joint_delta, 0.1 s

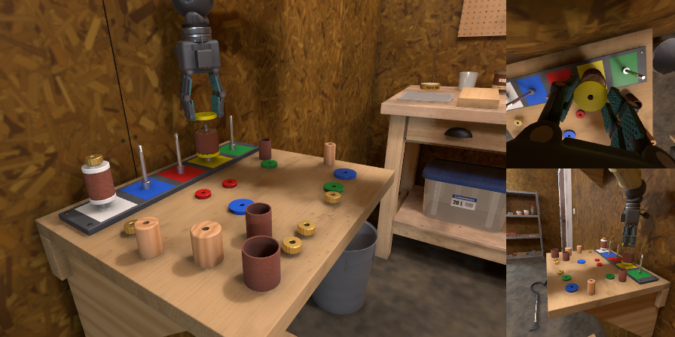R joints 129 36 23 69 -43 -69 60, 886 -497 1017, 0 0 -100, -82 -58 0, 53. Torso joints 603. Base. Camera 631 208 1165, 19 -91 -37, -98 -19 -4

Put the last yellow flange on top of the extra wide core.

R497502496495499503494490 B500500500
